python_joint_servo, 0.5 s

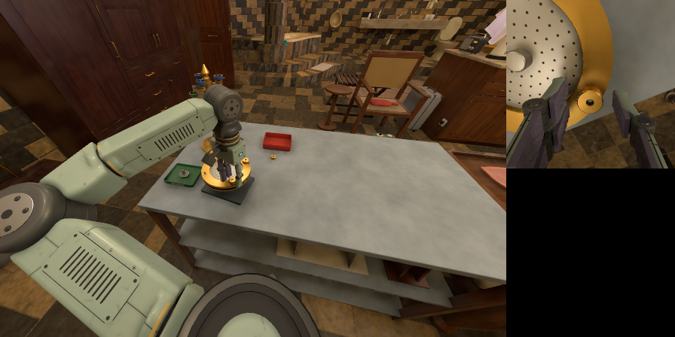R joints -68 100 71 120 71 102 165, 615 43 121, 0 1 -100, -66 -75 0, 44. Torso joints 591. Base. Head -3 44. Camera 238 -4 524, 72 -4 -69, -5 -100 0
arm.servo_j([-1.182, 1.754, 1.232, 2.090, 1.238, 1.772, 2.885])
arm.gripper.move(0.044)
torso.move(0.591)
base.move(0.000, 0.000, 0.000)
head.move(-0.055, 0.766)

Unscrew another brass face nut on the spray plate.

arm.servo_j([-1.183, 1.749, 1.237, 2.095, 1.244, 1.768, 2.884])
arm.gripper.move(0.004)
head.move(-0.056, 0.765)
